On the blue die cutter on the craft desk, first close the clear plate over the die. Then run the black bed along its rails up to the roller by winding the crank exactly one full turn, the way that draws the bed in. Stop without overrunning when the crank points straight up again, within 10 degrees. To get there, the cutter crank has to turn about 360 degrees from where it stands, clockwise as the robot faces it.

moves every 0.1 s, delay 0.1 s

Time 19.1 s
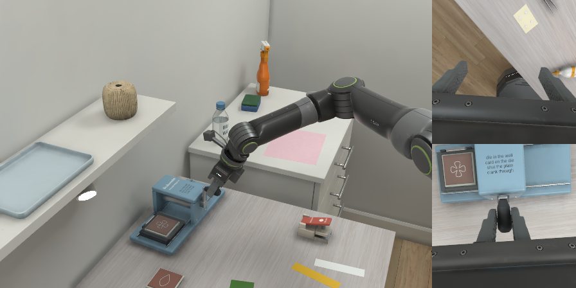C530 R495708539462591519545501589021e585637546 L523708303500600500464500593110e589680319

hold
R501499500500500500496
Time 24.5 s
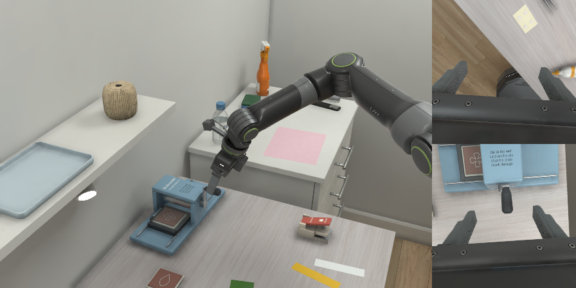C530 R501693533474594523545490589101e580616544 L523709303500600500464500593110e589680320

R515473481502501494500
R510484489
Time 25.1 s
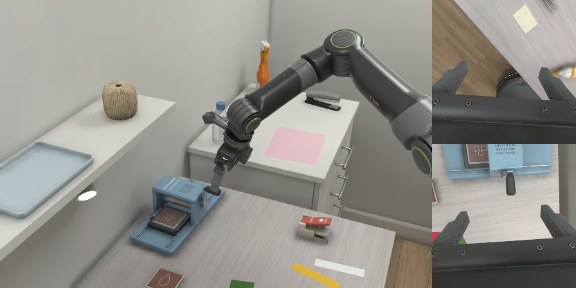C530 R504686527480595525545486588110e577605540 L523708304500600500464500593110e589680320

hold
hold
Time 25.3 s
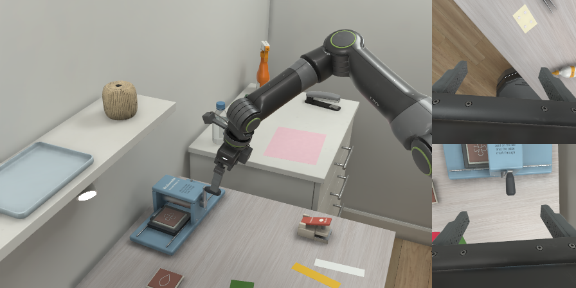C530 R504686527480595525545486588110e577605540 L523709304500600500464500593110e589680320

hold
hold
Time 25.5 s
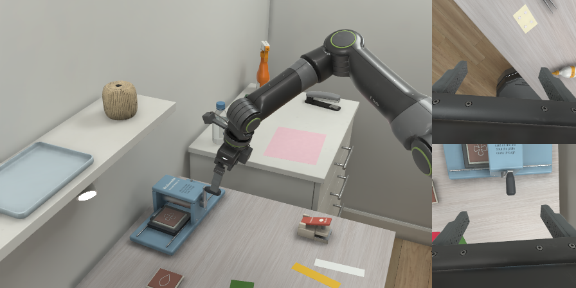C530 R504686527480595525545486588110e577605540 L523709303500600500464500593110e589680320

hold
hold
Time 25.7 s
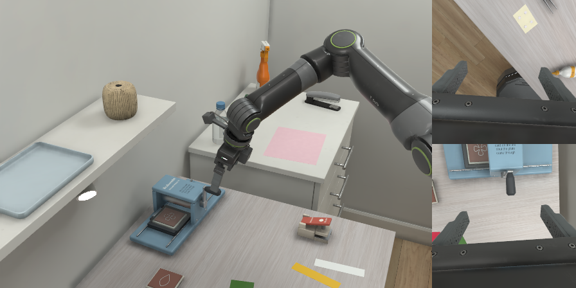C530 R504686527480595525545486588110e577605540 L523709303500600500464500593110e589680320

hold
hold
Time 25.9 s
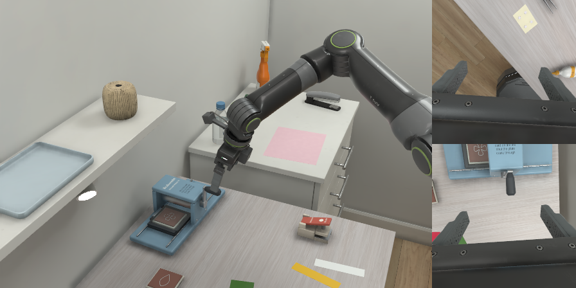C530 R504686527480595525545486588110e577605540 L523709303500600500464500593110e589680320

done
